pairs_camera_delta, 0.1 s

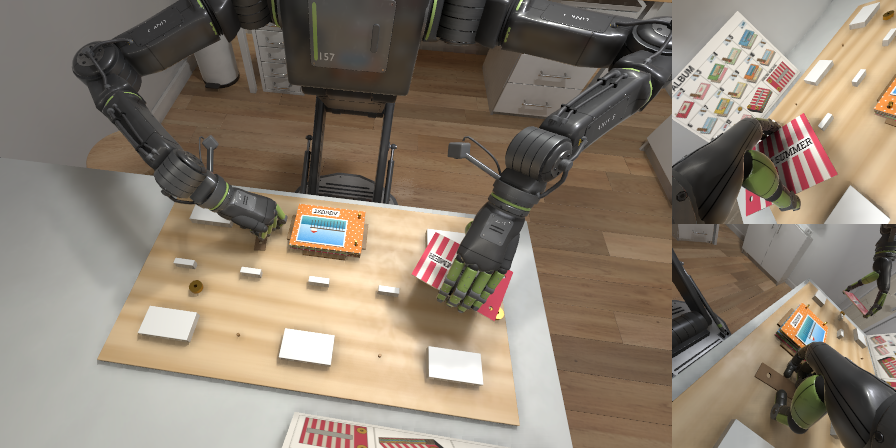R -158 10 737, -1 54 84, 100 2 0, 10, tips 18 29 107, 18 63 108, 6 44 63, -10 42 56, -22 42 51. L 215 76 592, -3 53 85, 49 -73 48, 96, tips 6 2 124, 22 -114 120, 4 -112 124, -14 -115 119, -28 -113 96. Base. Camera 636, 2 -54 -84

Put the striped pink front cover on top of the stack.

R: position x=+0 y=+0 z=+0 rotation rx=+0.0 ry=+0.1 rz=+0.0 grip=-10 thumb thumb_x=+0 thumb_y=+4 thumb_z=-3 index index_x=+1 index_y=-8 index_z=-3 middle middle_x=+0 middle_y=+0 middle_z=+0 ring ring_x=+0 ring_y=+0 ring_z=+0 little little_x=+0 little_y=+0 little_z=+0 | L: position x=-2 y=+0 z=+0 grip=-10 thumb thumb_x=+0 thumb_y=-8 thumb_z=+1 index index_x=+0 index_y=+3 index_z=+1 middle middle_x=+0 middle_y=+2 middle_z=+0 ring ring_x=+0 ring_y=+3 ring_z=+1 little little_x=+0 little_y=+0 little_z=-1 | base forward=+0 left=+0 turn_left=+0.0
